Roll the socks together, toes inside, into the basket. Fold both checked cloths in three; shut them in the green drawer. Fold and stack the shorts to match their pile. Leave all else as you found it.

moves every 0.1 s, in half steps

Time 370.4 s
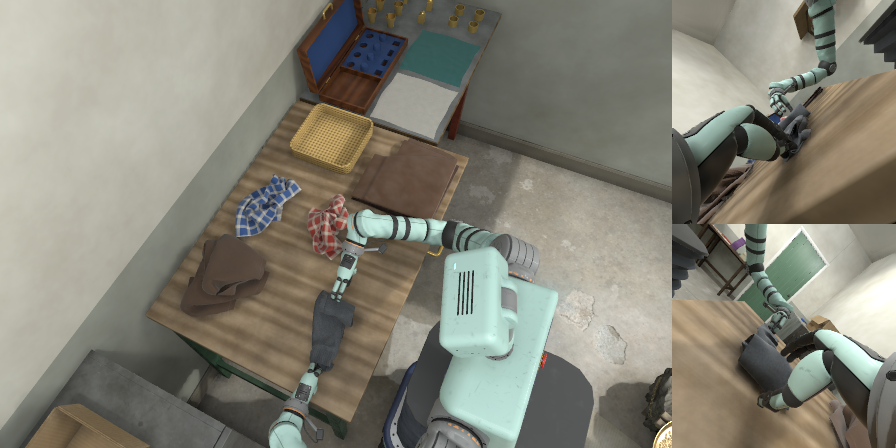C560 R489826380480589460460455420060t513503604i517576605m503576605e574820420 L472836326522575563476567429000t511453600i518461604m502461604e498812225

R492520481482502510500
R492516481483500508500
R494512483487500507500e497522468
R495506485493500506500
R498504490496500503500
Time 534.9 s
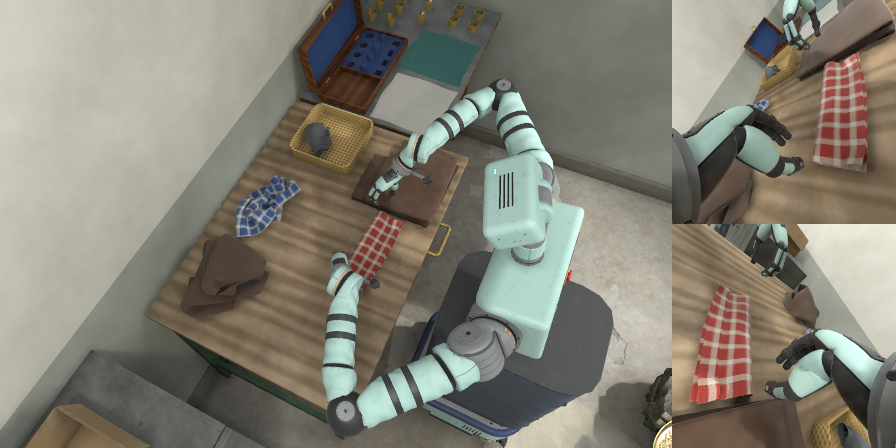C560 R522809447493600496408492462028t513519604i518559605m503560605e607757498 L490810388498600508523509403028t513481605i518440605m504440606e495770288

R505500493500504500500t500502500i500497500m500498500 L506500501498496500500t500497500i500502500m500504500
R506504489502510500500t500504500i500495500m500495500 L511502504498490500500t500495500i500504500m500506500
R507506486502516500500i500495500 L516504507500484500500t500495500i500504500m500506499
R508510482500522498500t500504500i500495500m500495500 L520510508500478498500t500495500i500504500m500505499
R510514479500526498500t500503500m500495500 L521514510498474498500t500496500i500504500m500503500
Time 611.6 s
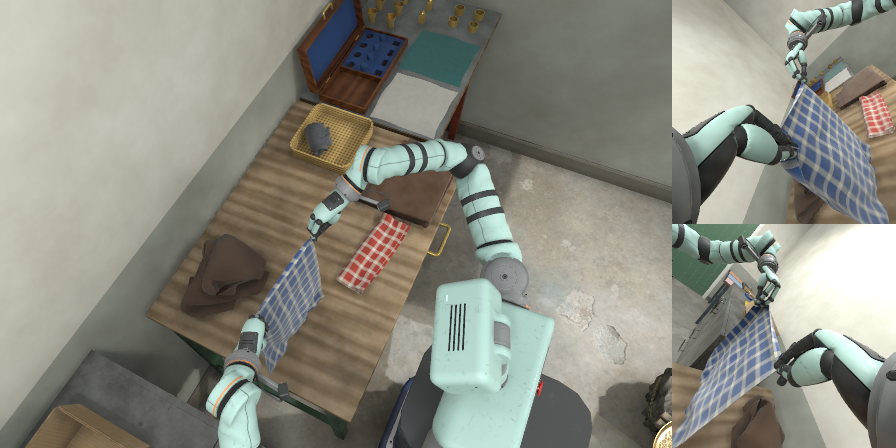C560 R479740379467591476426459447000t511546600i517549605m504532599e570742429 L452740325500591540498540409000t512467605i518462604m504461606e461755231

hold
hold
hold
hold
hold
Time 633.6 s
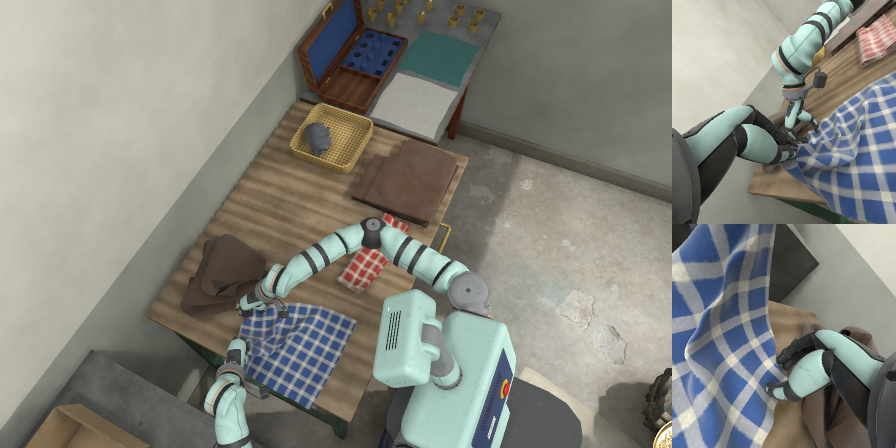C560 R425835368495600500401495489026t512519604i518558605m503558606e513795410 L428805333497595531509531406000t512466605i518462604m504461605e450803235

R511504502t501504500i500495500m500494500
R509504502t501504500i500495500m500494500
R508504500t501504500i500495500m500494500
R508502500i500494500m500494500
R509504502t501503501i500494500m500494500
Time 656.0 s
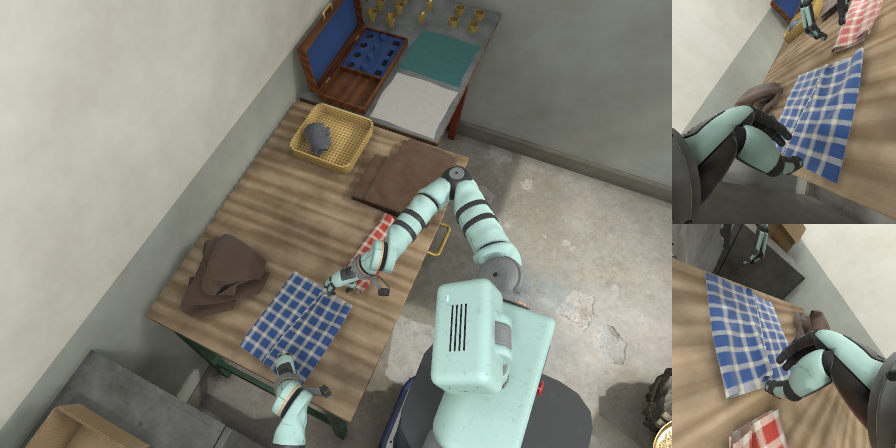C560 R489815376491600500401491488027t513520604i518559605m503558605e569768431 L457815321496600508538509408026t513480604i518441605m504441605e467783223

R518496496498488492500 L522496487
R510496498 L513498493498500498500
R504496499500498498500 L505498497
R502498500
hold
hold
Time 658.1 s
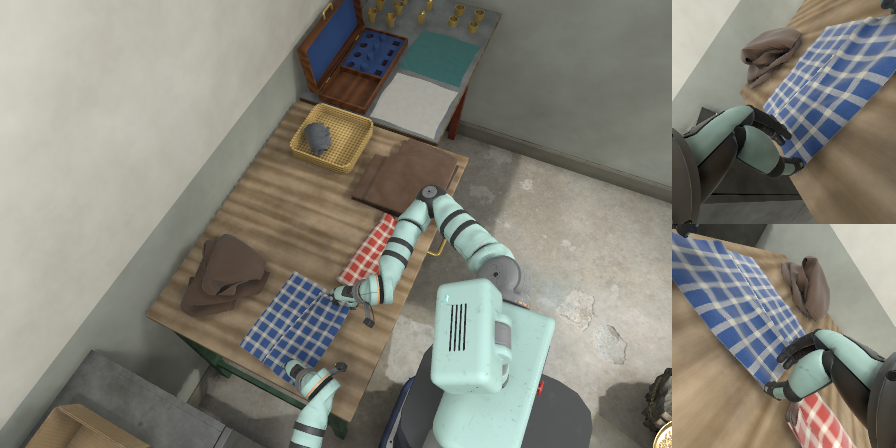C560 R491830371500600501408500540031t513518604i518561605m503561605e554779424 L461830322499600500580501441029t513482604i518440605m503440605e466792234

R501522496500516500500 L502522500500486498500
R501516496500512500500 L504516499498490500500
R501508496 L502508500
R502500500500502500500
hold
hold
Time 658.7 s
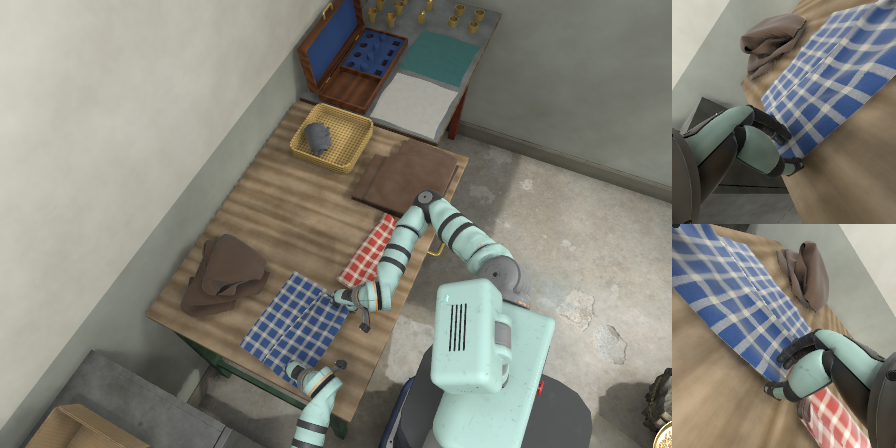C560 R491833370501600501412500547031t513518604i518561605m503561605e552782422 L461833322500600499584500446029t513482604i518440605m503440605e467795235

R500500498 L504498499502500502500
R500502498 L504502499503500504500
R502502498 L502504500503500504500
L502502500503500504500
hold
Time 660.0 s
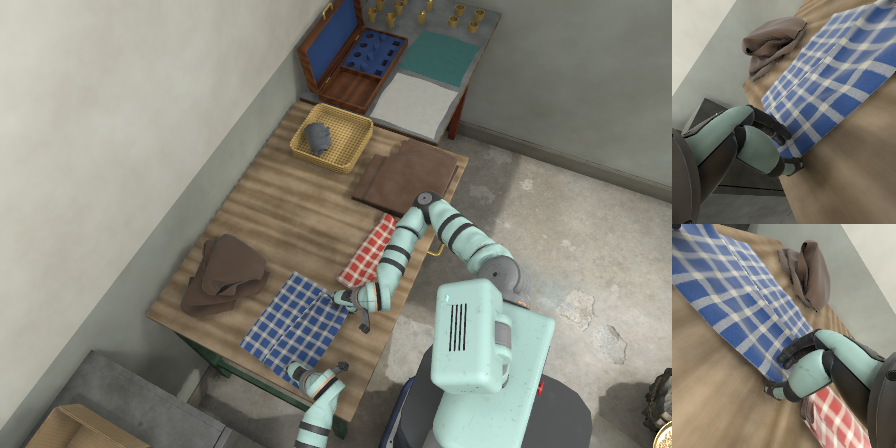C560 R491834370501600501412500547031t513518604i518561605m503561605e551783422 L461835322497600502584503446029t513482604i518440605m503440605e468796234

R502500500
R502500498 L502500498
hold
R502498500
hold
hold
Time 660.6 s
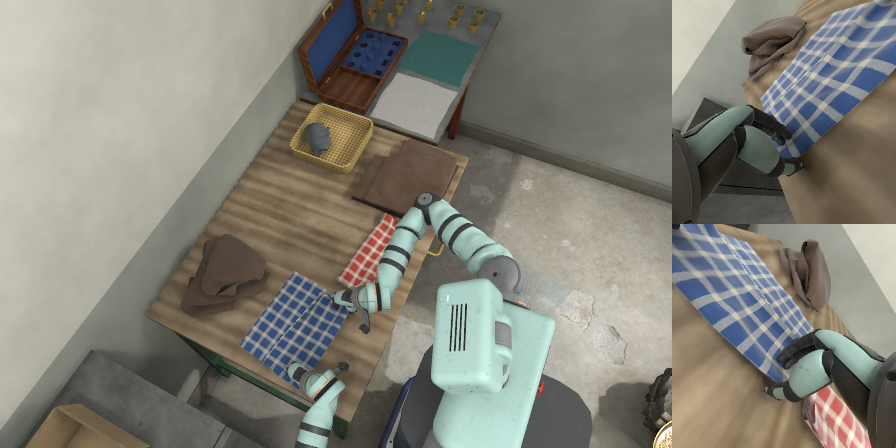C560 R491835370500600501412500547031t513518604i518561605m503561605e552783422 L461835322497600502584504446029t513482604i518440605m504440605e468797234

R500498500t500505500i500496500m500495500 L498498502t500495500i500506500m500504500
R496498501 L496498503
R495498503t500505500m500495500 L495496503t500495500i500506500m500504500
R495498503t500504500i500496500m500495500 L495498503t500496500i500506500m500504500
R496498503t500504500m500495500 L496498503t500496500i500506500m500504501
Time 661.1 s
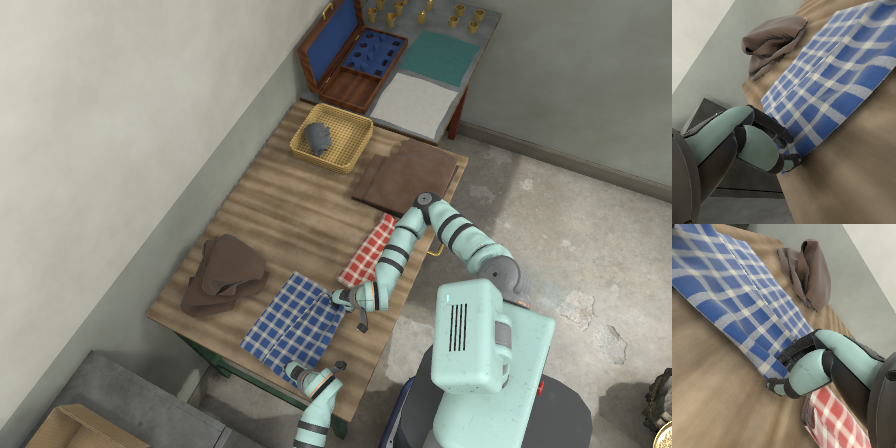C560 R489835371501600501412500547018t513524604i518555605m503554605e551783422 L459835323497600502584503446016t513476605i518448606m504446605e468797235

R496498503i500497500m500496500 L496498503t500496500i500506500m500504501
R496500503t500504500i500497500m500495500 L496500503t500495500i500507499m500505500
R496500501t500504500i500497500m500496500 L496502503t500495500i500507500m500505500
R496500501t499504500i500497501m500496501 L496502503t500494500i500506500m500505500
R496500503t499505500i500497501m500496501 L496500503t500493499i500507499m500505500
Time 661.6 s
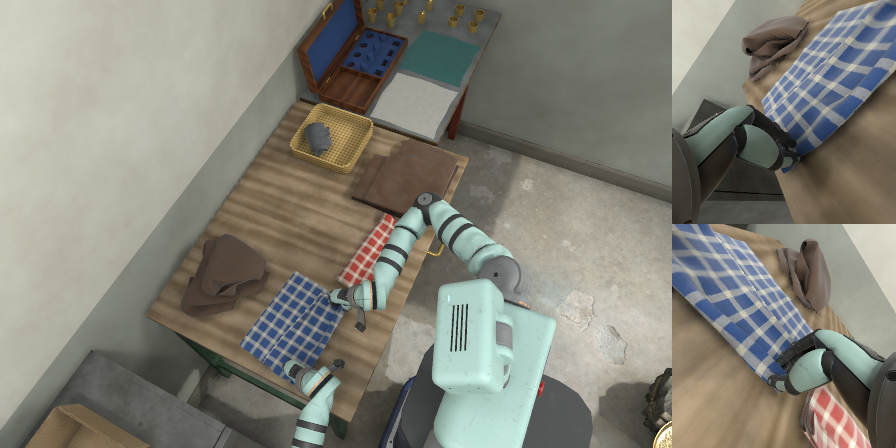C560 R488835371500600501412500547009t513528605i518550605m503548605e551783422 L458835324497600502584504446006t513473606i518456606m504453606e468796236

R496500503t500505500i500496500m500495500 Lt500497499i500506498m500506500
Rt500506500i500495500m500494500 Lm500505500
R500502500t500507499i500495500m500495500 Lm500505500
Rt500504499i500495500m500494500 Lm500505500
Rt500503499i500494499 Lt501491498i499504499m500502499
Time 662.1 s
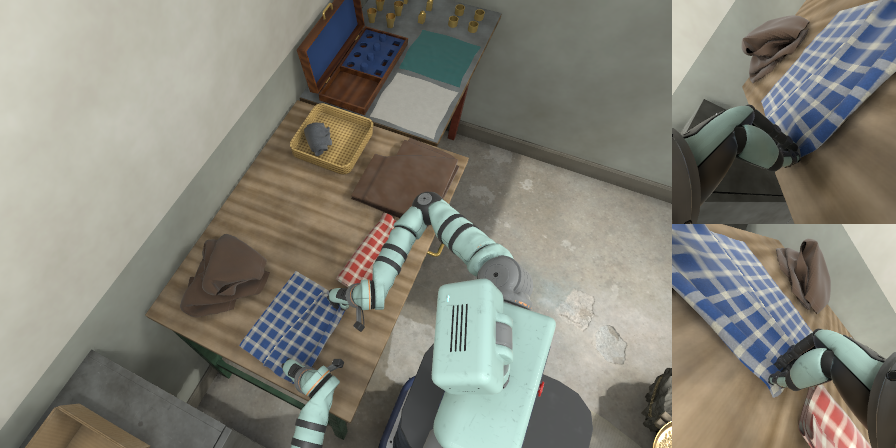C560 R487835372500600501412500547000t513530606i518544606m503541606e551783422 L458835324497600502584504446000t513473605i518463604m503460606e468796236

Ri500494498m500499499 Lt502478492i498511494m500505496
Rt500506498i500498499m500498499 Lt504468485i497518490m501508494
Rt501518494i499492497m501494497 Lt504467483i497517489m501510494
Rt503529487i498484492m501490495
R502500500t505536481i497479488m501488493
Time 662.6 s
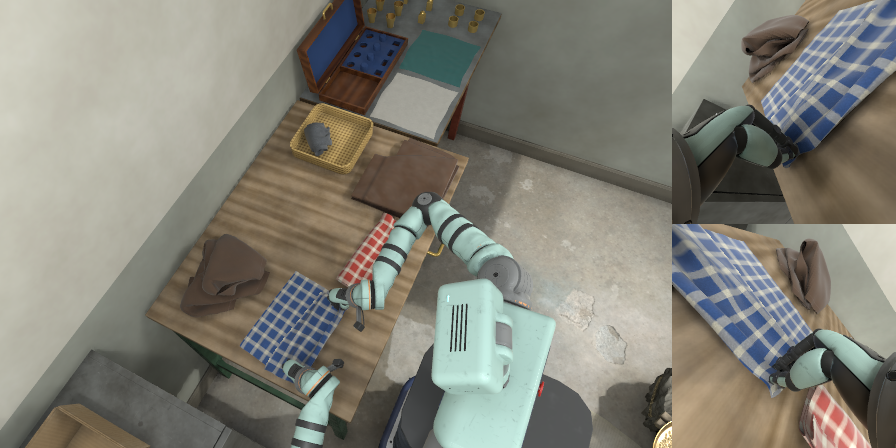C560 R487835372500600501412500547000t513531605i518542605m504539605e551783422 L458835324497600502584504446000t511466604i517466602m504459605e468796236

R500496500i497479488 L498494500m501511494
R498490500 L496488503500500498500
R496482503 L496482503
R494478501 L496478503498502498500
R494476501 L496478503498502498500
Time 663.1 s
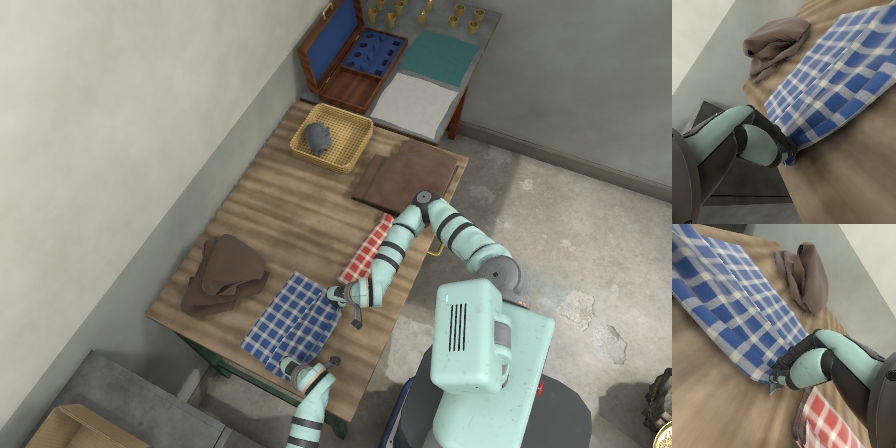C560 R486832372501600501412500547000t513532605i518542605m504538605e550781422 L457832324498600501584502445000t510464603i517466602m504458606e467794237

R494478501498500502500 L495478503
R496482501 L495482503500500498500
R498488500 L498488502
R500492500 L502492500
hold
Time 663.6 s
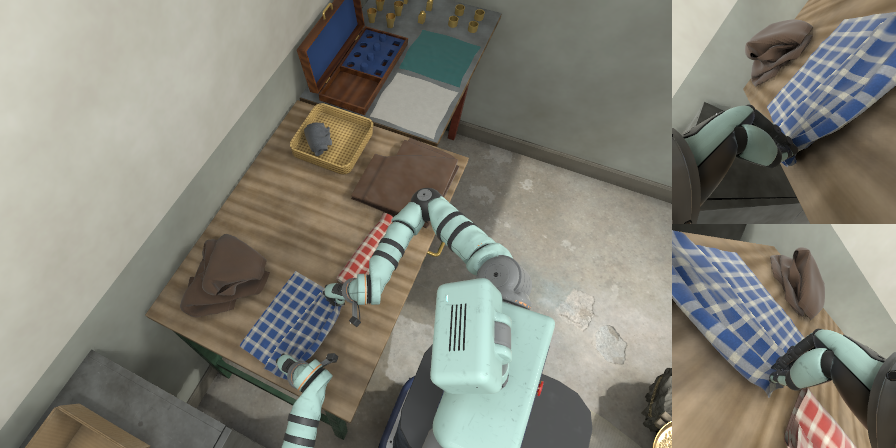C560 R484828373500600500412500547000t513532605i518542605m504538605e550779422 L455829325500600500583500445000t510464603i517466602m504458606e465792238

hold
R498492500 L496490503
R493484504500502500500 L491484506
R489476508 L488476509
R486470511500504500500 L484470512
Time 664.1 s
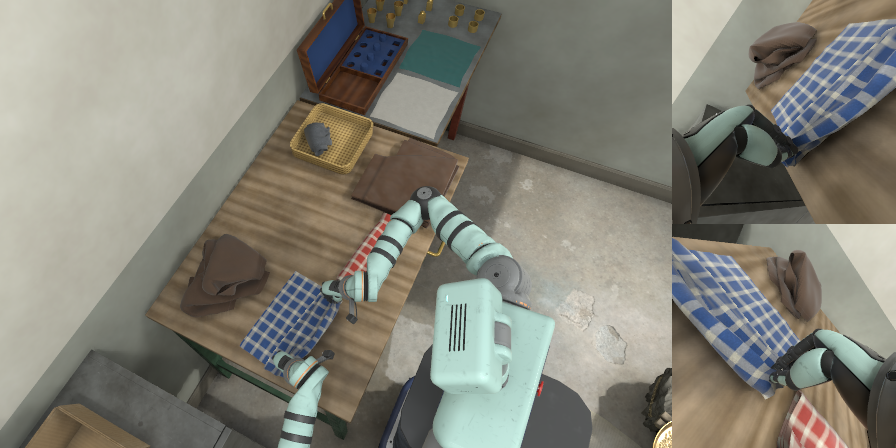C560 R482825374500600500412500548000t513532605i518542605m504538605e549777422 L453825327500600500583500445000t510464603i517466602m504458606e464790239

R482468512 L481468514
R478466513500504500500 L479466517
R478466513502504502500 L479466515500500502500
R478466513503502505500 L479466515503500504500
R480468512503502505500 L479468515503500505500
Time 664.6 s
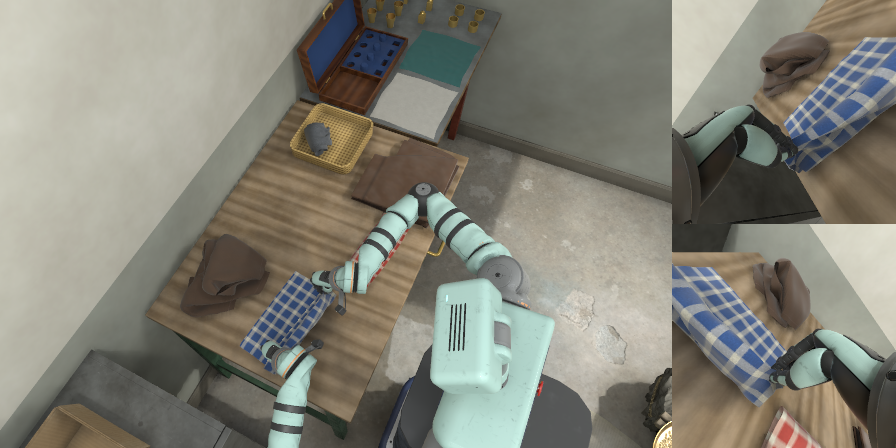C560 R476816378498600501414498550000t513532605i518542605m504538605e547772422 L446817331498600501583502445000t510464603i517466602m504458606e462785243

R482470512503502505500 L480472512503500505500
R486476509 L486476511503500505500
R489482506503500504500 L489482508
L495490503
R500496500
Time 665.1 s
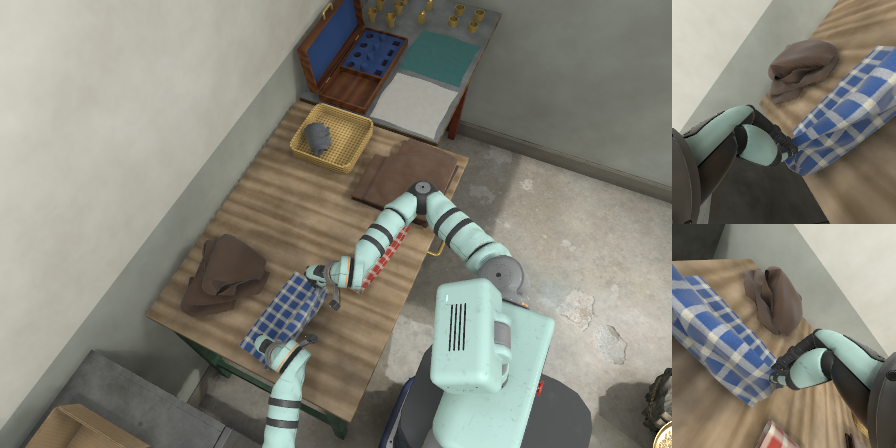C560 R472812380495600503414494551000t513532605i518542605m504538605e546770422 L442813333496600502583505445000t510464603i517466602m504458606e461783246

L502496498
hold
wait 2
R496502503497502496500 L496502503499500496500
R491508506494502493500 L489508508496500493500
R484514512494500489500 L482514514494500491500
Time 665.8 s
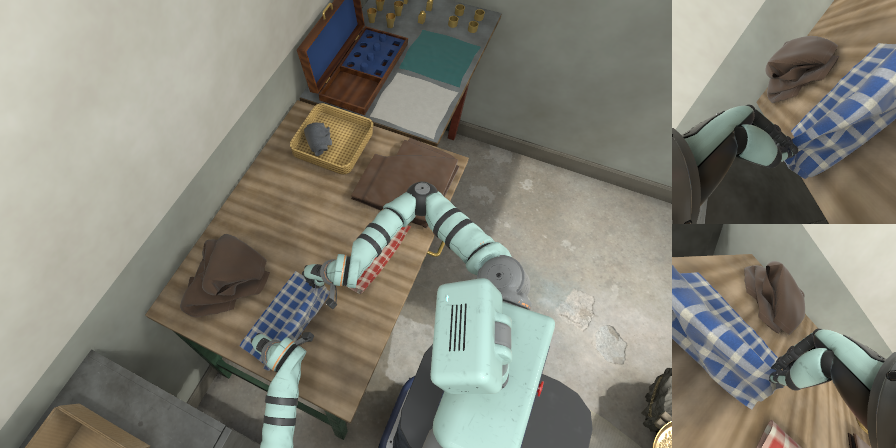C560 R471814381499600500414499552000t513532605i518542605m504538605e546771421 L441814335499600501583501445000t510464603i517466602m504458606e461783247

R479518515491500488500 L479518519491500488500
R475520518491502486500 L475520519489500486500
R473522518491502486500 L474522520489500486500
R473522518491502486500 L474524520491500486500
R474522520491502486500 L472522522491500486500
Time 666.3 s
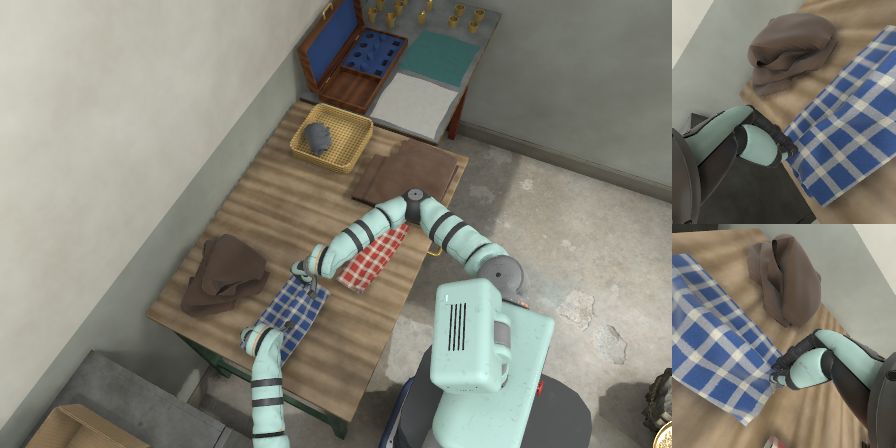C560 R463821386514599491416517552000t513533605i518542605m504538605e541773418 L433821340514599490582483446000t510463603i517466602m504458606e461783257

R473522518491502486500 L472522522491500486500
R473524518491502486500t504534481 L474522520491500488500
R473522518491502488500 L475522518492500489500
R477520517492502489500 L477520517492500489500
R482516514494500493500 L484514513494500491500
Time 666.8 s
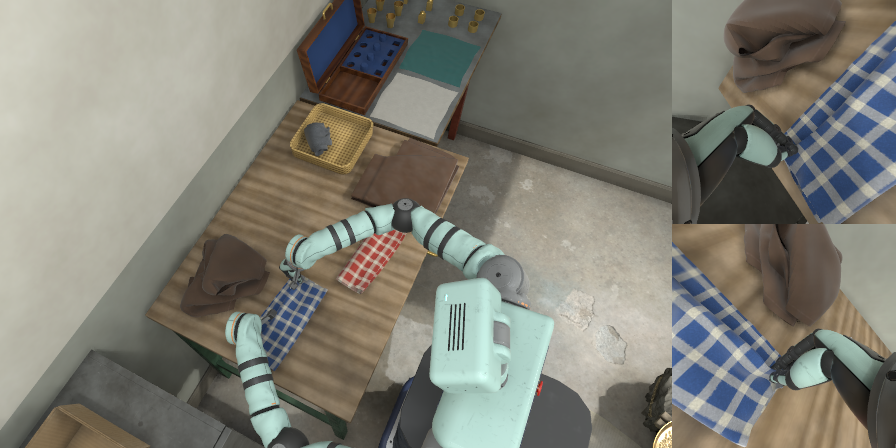C560 R456828391527595482420532551000t513533605i518542605m504538605e535776412 L426828345527594482579467448000t510462602i517466602m504457606e463782272

R488510509497500495500 L490508510497500496500
L496504503500500498500
L500498498
R502496500 L502496498500500502500
R502498500
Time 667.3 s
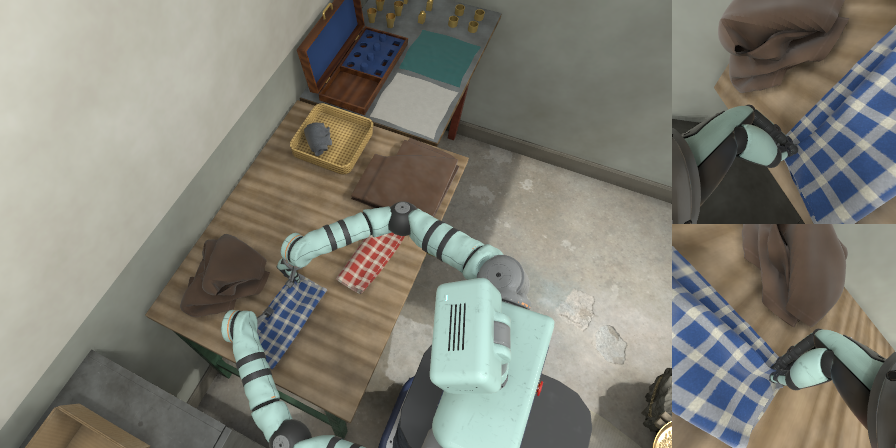C560 R455829392529594481421534551000t513533605i518542605m504538605e533777410 L425829346528594481578466448000t510462602i517466602m504457606e464782276

hold
hold
R500498500 L500498500
R498498502 L498498502
R495500503 L495500505
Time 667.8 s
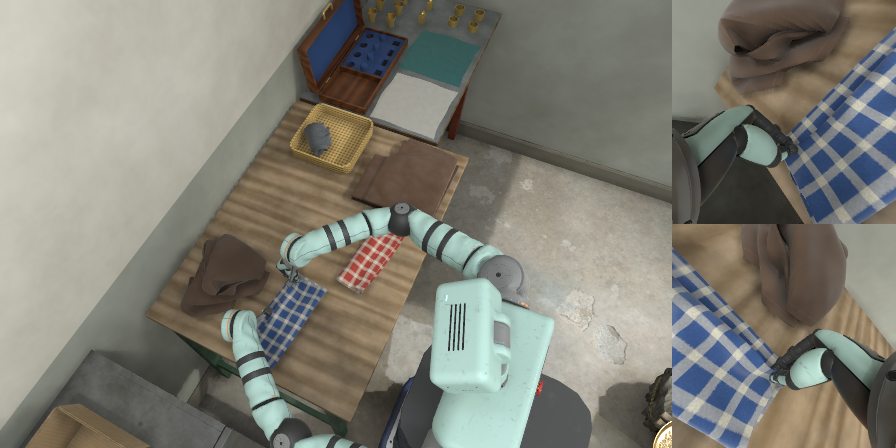C560 R454829392529594482421534551000t513533605i518542605m504538605e533777410 L424830347528594481578466448000t510462602i517466602m504457606e464782276

R493502506 L493502506
R491504506 L491504506
R491504506 L491504506
R493502504 L493502506
R496500503 L495498503
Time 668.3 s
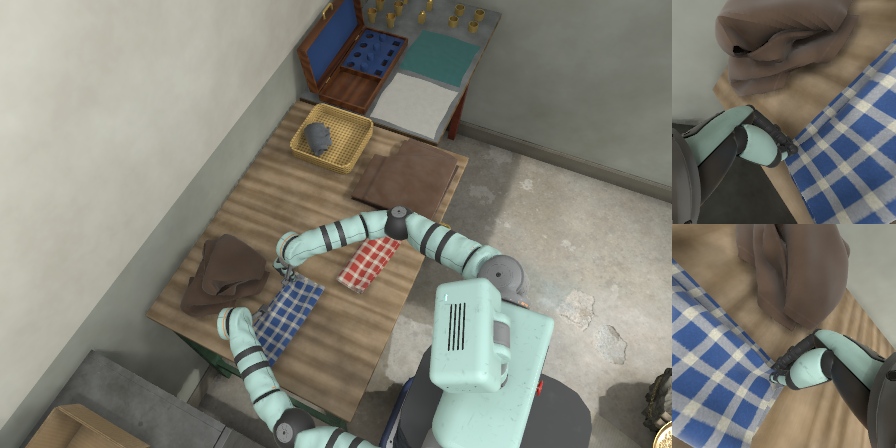C560 R451831394529594481421534551000t513533605i518542605m504538605e531778407 L421832349529594481578466448000t510462602i517466602m504457606e466781281

hold
hold
R502496498
hold
Lt506476486
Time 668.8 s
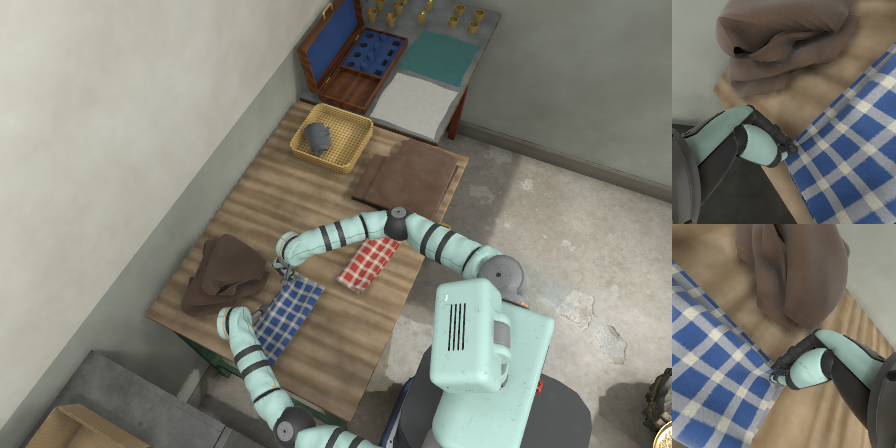C560 R451831394529594481421534551000t513533605i518542605m504538605e530778407 L421831349528594481578466448000t510462602i517466602m504457606e466780282

Rt503529485i498482491m501493495 L504498497t505480489i498512492m500510493
Rt501512494i499497497m500505499 Lt503496497i500496500m500499497
Rt500493499i500512500m500514501 Lt502513502i501481503m499487499
Rt500487500i500516501m501519501 Lt502519503i502476503m498484501
Rt500484501i500516500m501518501 Li500482502m499489500
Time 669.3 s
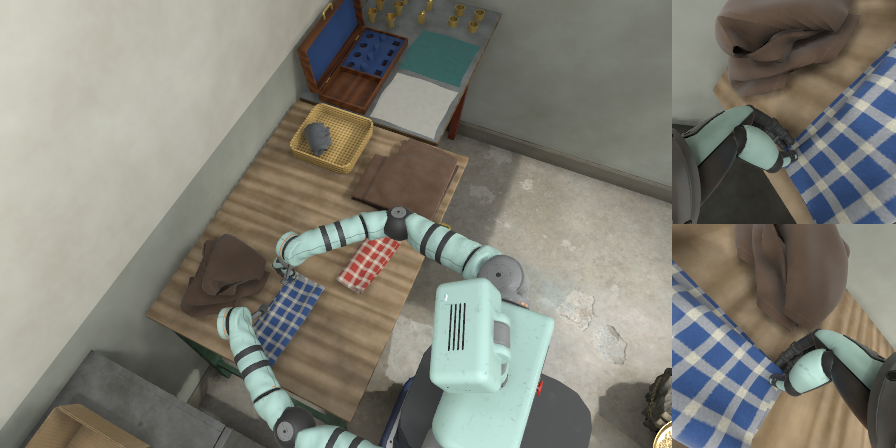C560 R451831394529594481421534551016t513526604i518555606m503553605e530778407 L421832349528594481578466448015t512474604i519447605m504445606e466781282

Rt500490501i500508500m501509500 Li499490500m499494500
Rt500496500i500502499 Li499497500
Ri500499500
hold
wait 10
R500488500500500502500 L500486498500500502500
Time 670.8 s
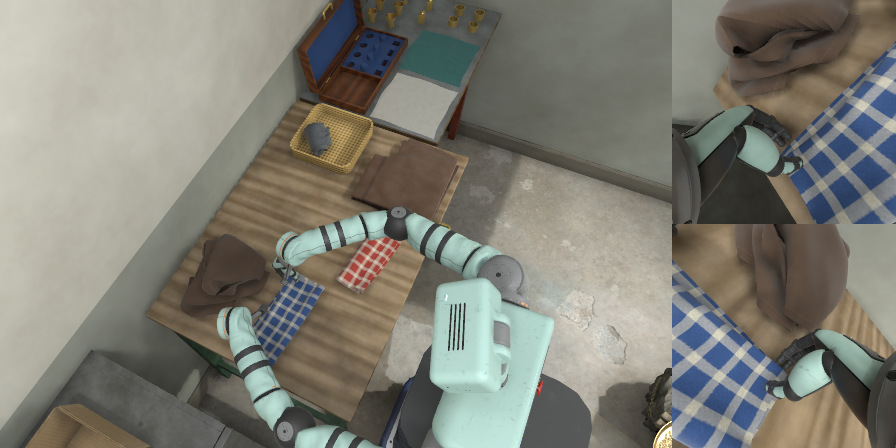C560 R451831394529594481421534551027t513520604i518559605m504559605e530778407 L421832349528594481578466448026t513480605i518441605m503442605e466781282

R500478502503500504500 L498476498503500504500
R500468502506500507500 L499468496506500507500
R502460502506500511500 L501462494506500509500
R508456500509500512500 L504458491509500512500
R512456499512500516500 L508456488512500516500
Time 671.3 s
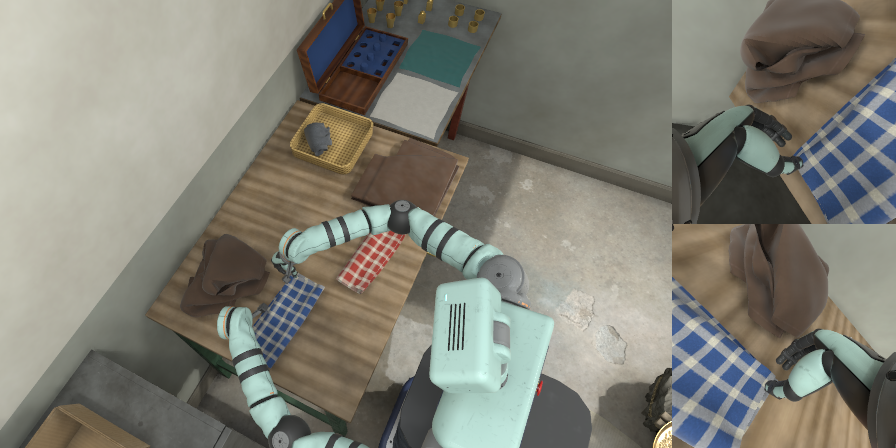C560 R451823395521597487419525552027t513520604i518559605m504559605e533774411 L420823349521597486581475446026t513480605i518441605m503441605e464779276

R518456498512500518500 L513456483512500518500
R524458497510500518500 L516458480512500518500
R527462494510500516500 L520460477512500516500
R529466494509500514500 L522466477511500514500
R525472495509500512500 L518472480508500511500
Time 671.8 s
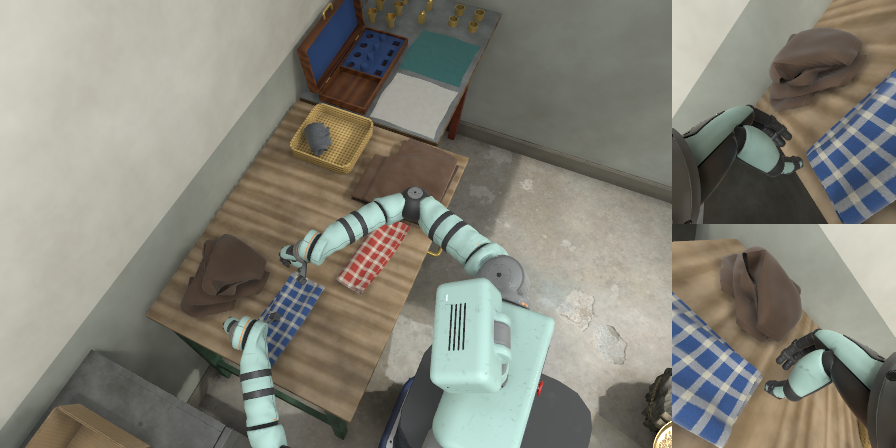C560 R456814395505600496416507554027t513520604i518559605m504559605e541771418 L423814345505600496583494445026t513480605i518441605m503441605e460780261

R520478496506500509500 L515480485506500507500
R512488498503500504500 L509488492503500504500
hold
hold
hold
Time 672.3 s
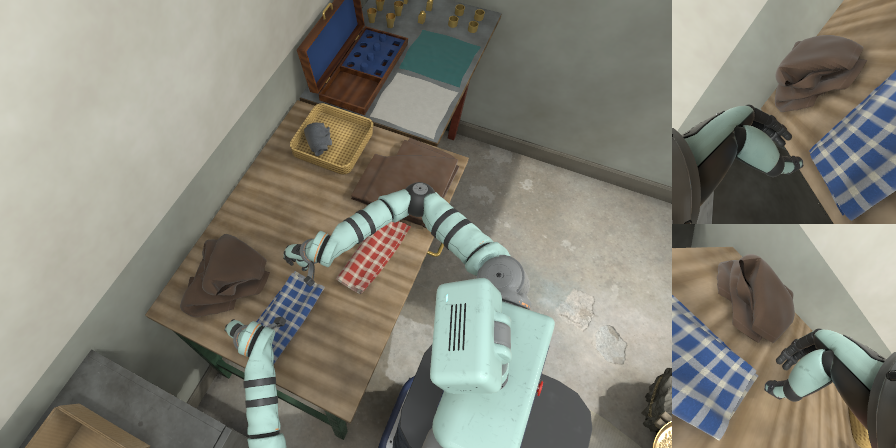C560 R459811394500600500416500554027t513520604i518559605m504559605e544770420 L425811342500600500583500445026t513480605i518441605m503441605e460780257

L504496499
B500494500
B500484500
B500472500
B499462500
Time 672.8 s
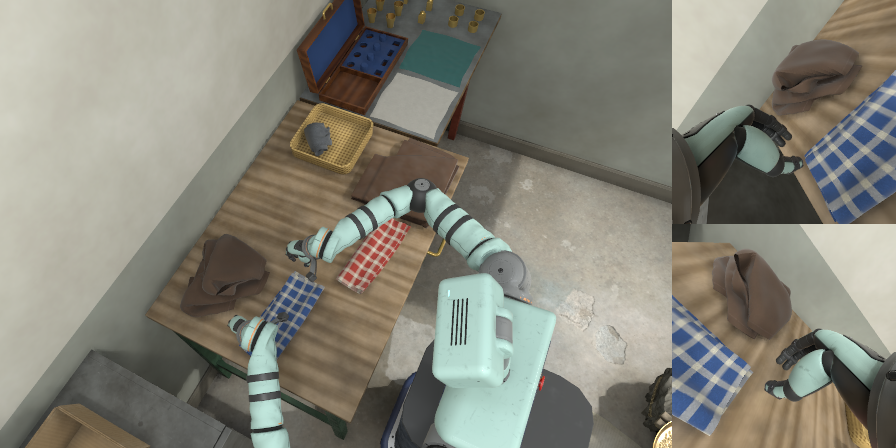C560 R461810399500600501416500554027t513520604i518559605m504559605e547770426 L428811347501600500583500445026t513480605i518441605m503441605e463780264

B499453500
B499446500
B499440500
B499437500
B499435500
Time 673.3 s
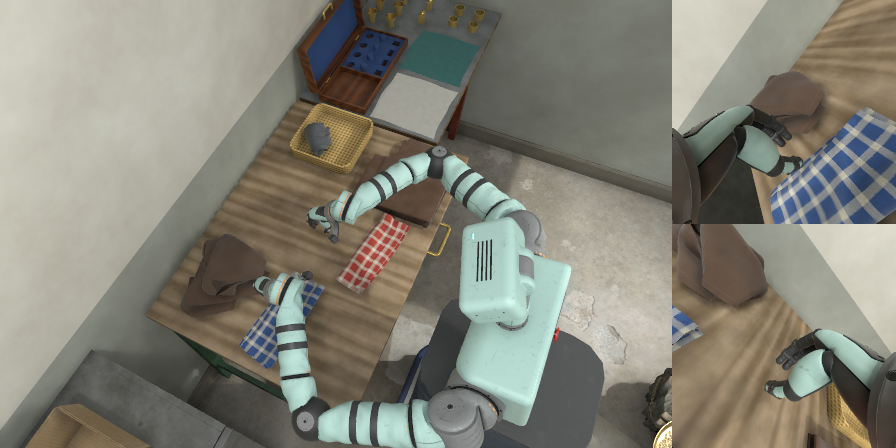C560 R476810427500600500416500554027t513520604i518559605m504559605e561770453 L442811375500600500583500445026t513480605i518441605m503441605e477780290

B499436499
B500440499
R501496496 B500445500
B499452500
B499461500
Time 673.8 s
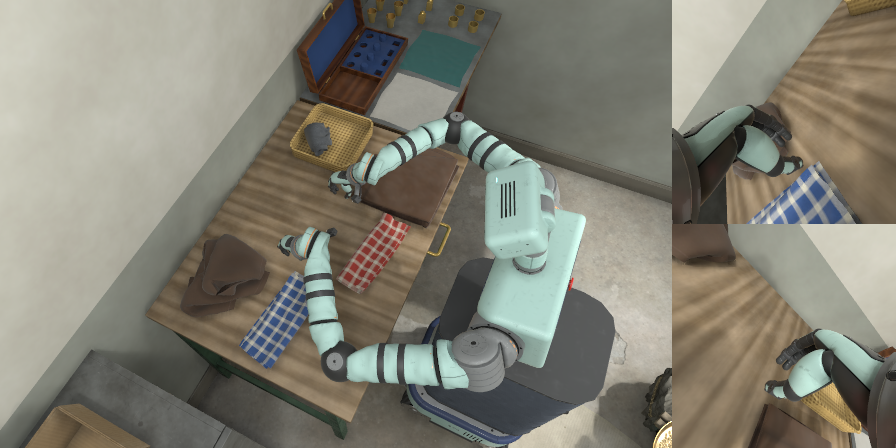C560 R490811455500600500416500554027t513520604i518559605m504559605e575770482 L456811403500600499583499445026t513480605i518441605m503441605e492780319

B500472500
B500483500
hold
hold
hold
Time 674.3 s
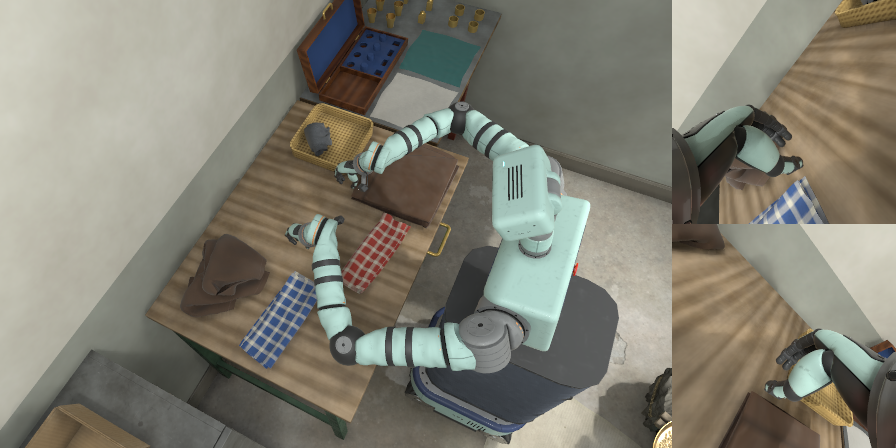C560 R494811464500600500416500554027t513520604i518559605m504559605e579770489 L461811412500600500583500445026t513480605i518441605m503441605e496780326

hold
hold
R513498495t500497500i500504500m500503500 L513498495t500502500i500498500m500497500
R523500485t500491500i500509500m500508500 L523500483t500508500i500492500m500492500
R532500475 L532500475t500508500i500491500m500491500
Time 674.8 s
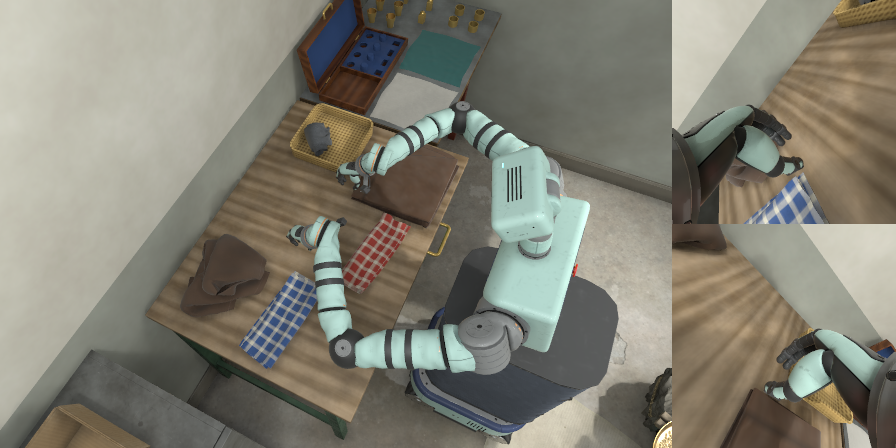C560 R497811462500600500416500554033t513517604i518563606m504562605e580770490 L463811410500600500583500445031t513483605i518439605m503438605e496780324

R539502469 L539500469i500494500m500494500
R546504468t500498500 L544502468500498500500
R550504467 L548504465
R550504465 L550504465t500501500
R548504465 L550504465
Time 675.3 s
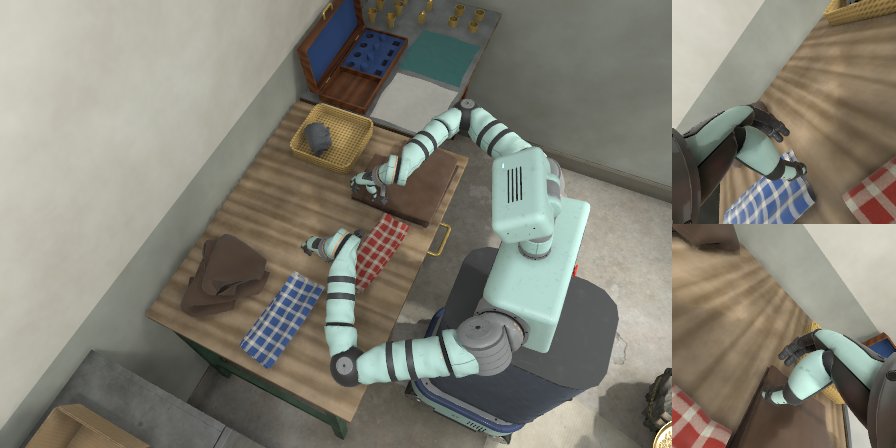C560 R509813453499600500416499554044t513511604i518568605m504567605e584769492 L475812401499600500584501446043t513488605i518433605m503432605e496782314

R546504468 L546504468
R543504471 L543502471
R534502477 L536502476
R525500482 L525502482
R514498491 L512498491
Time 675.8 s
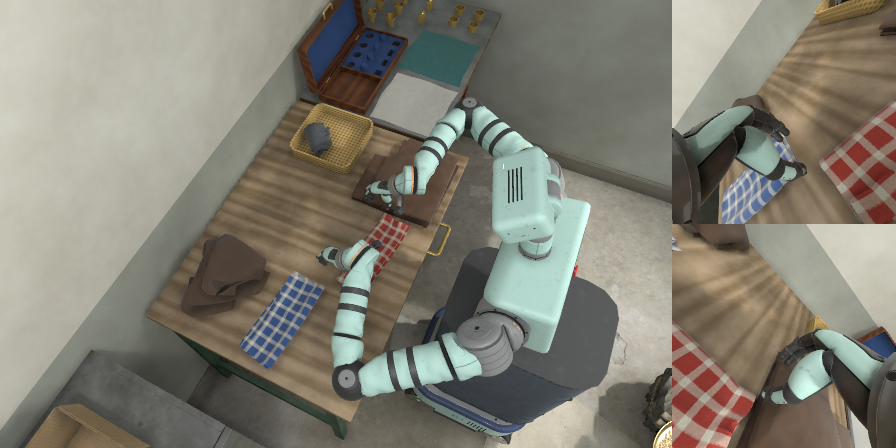C560 R519814446500600500416500554044t513511604i518568605m504567605e585769493 L485814394500600500584500445044t512489605i518433605m503432605e497782308

hold
L502496498500498500500
hold
L502498500
R502498498
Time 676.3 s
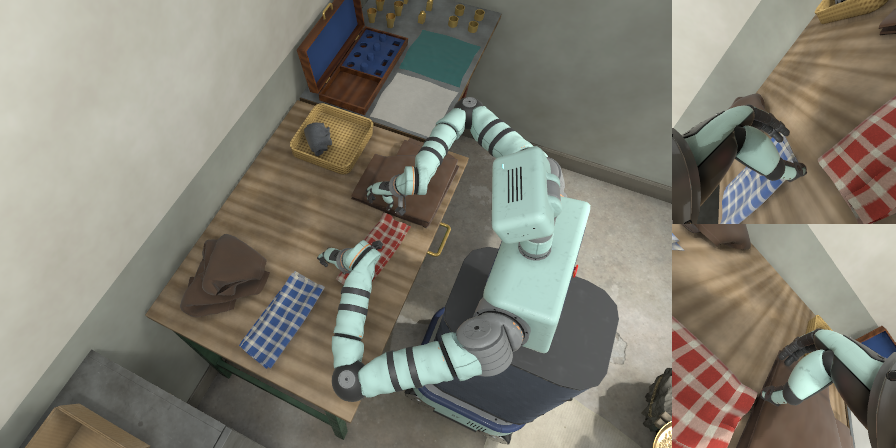C560 R519814446500600500416500554044t513511604i518568605m504567605e585769493 L486814394500600500584500446044t512489605i518433605m503432605e497782308

R503502495 L507502503498500498500
R505508493498500498500 L509508506
R506516491497500496500 L512514510498502498500
R506520489497500496500 L517520511497502496500
R506524489497502496500 L519524510497502495500
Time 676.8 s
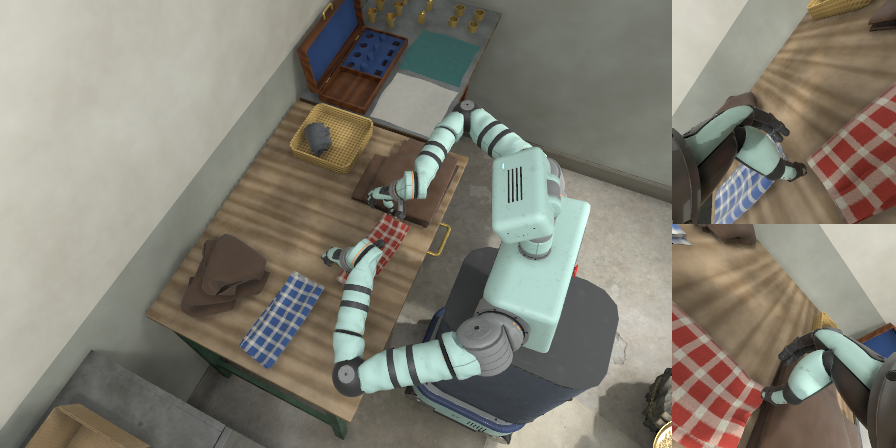C560 R520819444502600498416503554044t513511604i518568605m504567605e584771492 L488819396503600497584496445044t512489605i518433605m503432605e497784310

R506526491497502495500 L516526509497502495500
R506528491497502495500 L514528507497500495500
R506528491497500495500 L511528504497500496500
R505530493497500496500 L509530502499502496500
R503530495 L506530501
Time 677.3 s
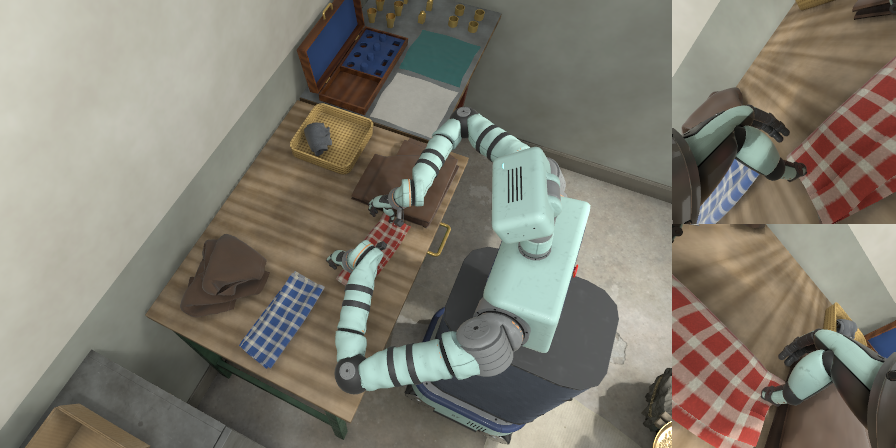C560 R521828442507600495417508555044t513511604i518568605m504567605e583776491 L491827398507600495583491445044t512489605i518433605m503432605e498788313

R504528497 L504528499
R504526497 L504526499
R504520497 L504520499
R504514497 L504514499
R502506500 L502506500
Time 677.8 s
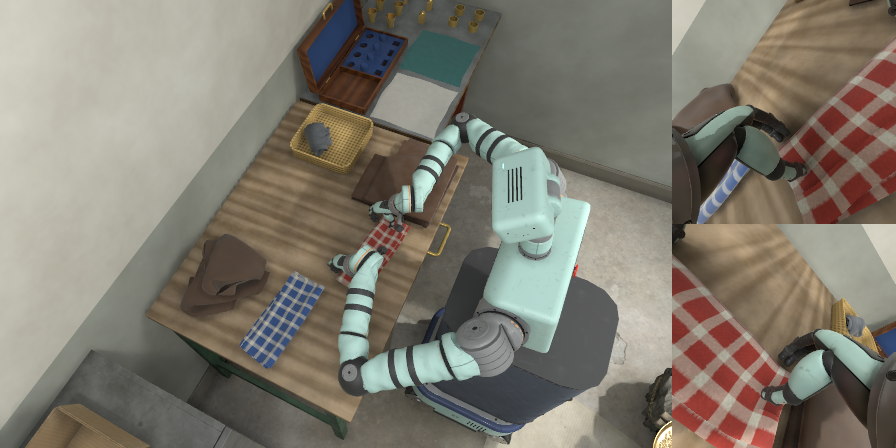C560 R522834441507600495417508555044t513511604i518568605m504567605e584781490 L492834398507600495583491444044t512489605i518433605m503432605e500793312

hold
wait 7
Rt500506500i500495500m500495500 Lt500495500i500505500m500505500
R502498498 L502498500500500502500
R502498498500500502500i500495500m500495500 Lt500495500i500505500m500505500
R502498500t500504500i500495500m500495500 L502498500500500502500t500495500i500506500m500505500
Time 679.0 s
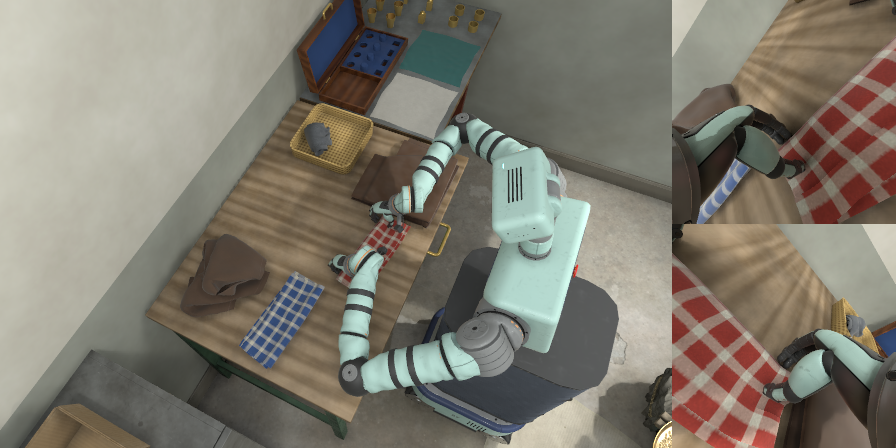C560 R522834441506600495417508555034t513516605i518563605m504563605e584781490 L492834398506600495583492445035t513485605i518437605m503437605e500793312

R502498500t500504500i500495500m500495500 Lt500495500i500505500m500505500
Rt500504500i500494500m500495500 Lt500495500i500506500m500505500
Rt500504500i500494500m500495500 Lt500495500i500506500m500505500
Rt500504500i500494500m500495500 Lt500494500i500506500m500505500
Rt500505500i500494500m500495500 Lt500494500i500506500m500505500
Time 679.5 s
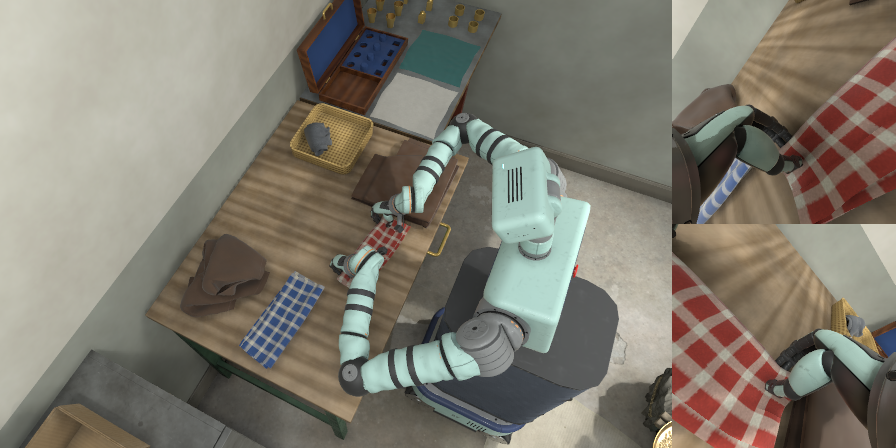C560 R522834442506600495417508555021t513521605i518555606m504555605e584781490 L492834398506600495583493445021t513479605i518446606m503444606e500793312

Rt500505500i500494500m500495500 Lt500494500i500507500m500506500
Rt500505500i500494500m500495500 Lt500493499i500507499m500506499
Rt500505500i500493500m500495500 Lt500492499i500508499m500506499
Rt499505500i500493500m500495500 Lt500492499i500508499m500506499
Rt499506500i500492499m500494500 Lm500505500
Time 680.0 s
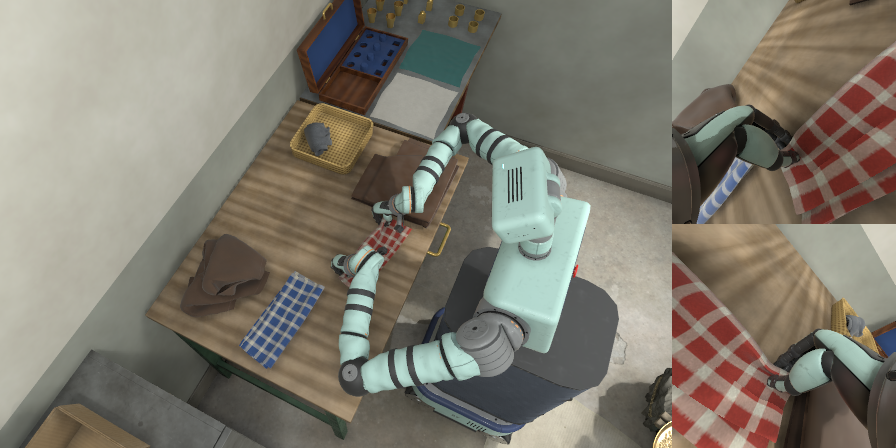C560 R522834442506600495417508555008t513527605i518547607m504548606e584781490 L491834398506600495583493445006t512472605i518454606m503452605e500793312

Rt499507500i500491498m499494500 Lt500494500i500507499m500505500
Rt500503499i500494498m500494499 Lt500498499i500507498m500506499
Ri499496499m500493499 Li500503499m500507499
Rt502515496i499492497m500496498 Li499502499m500507499
Rt503529490i498485493m500494496 Lm501507499
